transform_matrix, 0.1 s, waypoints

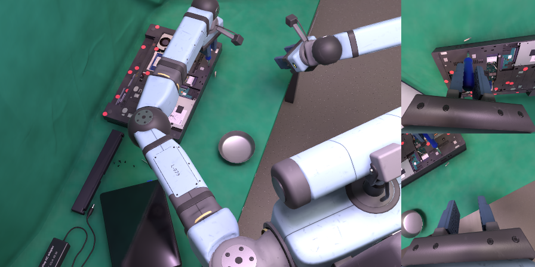R 597 -127 920, 61 29 -74, 43 -90 0, 36. L 755 46 878, 0 -1 -100, -45 89 -1, 19. Camera -217 434 2236, 46 -16 -87, -41 -91 -4
right matrix: 0.672 0.425 0.606 0.597 0.315 -0.905 0.286 -0.127 0.670 -0.002 -0.743 0.920; gripper: 0.036
left matrix: -0.895 -0.446 0.004 0.755 -0.446 0.895 -0.005 0.046 -0.001 -0.006 -1.000 0.878; gripper: 0.019

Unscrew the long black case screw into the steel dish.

right matrix: 0.673 0.425 0.605 0.598 0.315 -0.905 0.286 -0.127 0.669 -0.002 -0.743 0.919
left matrix: -0.893 -0.449 0.003 0.755 -0.449 0.893 -0.005 0.046 0.000 -0.006 -1.000 0.875; gripper: 0.000
